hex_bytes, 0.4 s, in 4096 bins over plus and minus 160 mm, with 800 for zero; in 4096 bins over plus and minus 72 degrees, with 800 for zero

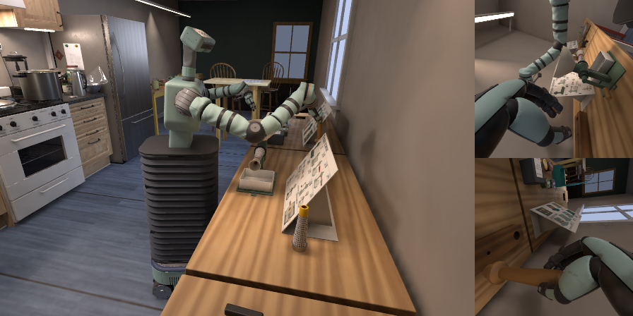R 397 301 1243, 59 81 -3, 11 -5 99, 17, tips 12 25 104, 20 53 105, 5 55 105. L 107 328 1631, 45 80 -39, 0 44 90, 23, tips 13 -22 105, 20 -57 105, 5 -57 105. Base. Camera 598, 1 37 93, 100 -2 0

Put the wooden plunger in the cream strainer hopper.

9308302BF6BA7D16E0FCE81284F7D97FB7CB7F17F47D97E78037FB7FE800800800B60800800800800800800800800800800800800
